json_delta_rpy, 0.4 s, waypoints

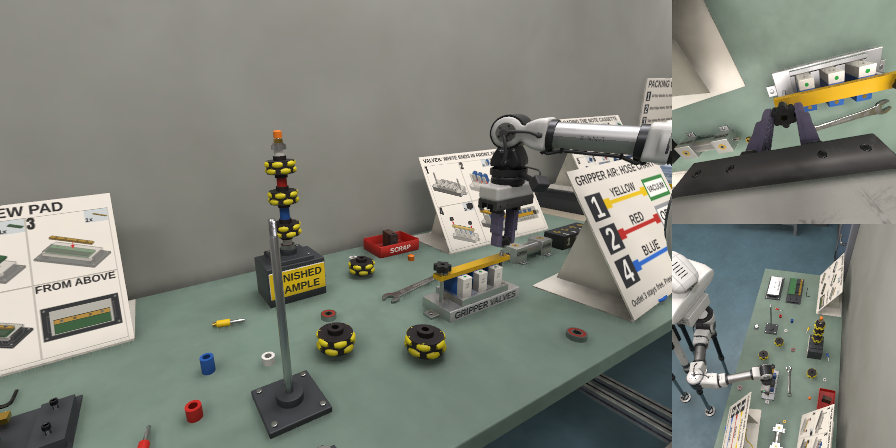R 714 -162 975, 0 0 -100, -23 97 0, 30. Base. Camera 82 354 1238, 93 -22 -28, -25 -97 -5

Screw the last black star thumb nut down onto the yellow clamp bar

{"arm": {"position": {"x": 0.7, "y": -0.9, "z": -1.9}, "rotation": {"roll": -0.2, "pitch": -0.2, "yaw": 0.8}, "grip": 0.00}, "base": {"forward": -0.1, "left": -0.1, "turn_left": 0.0}}
